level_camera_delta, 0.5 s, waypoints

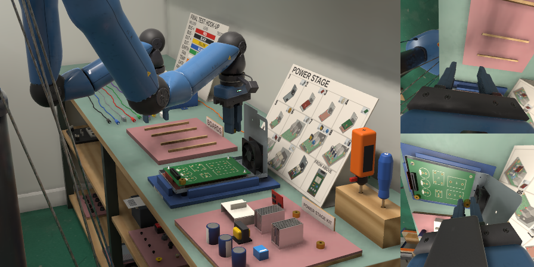R 72 554 1625, 0 100 0, 72 0 69, 17. L -148 568 1781, 0 100 0, 93 0 36, 50. Base. Camera 704, -1 33 94, 100 3 0

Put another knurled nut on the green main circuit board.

R489570539501492500493 L500500500500499500500 B500500500
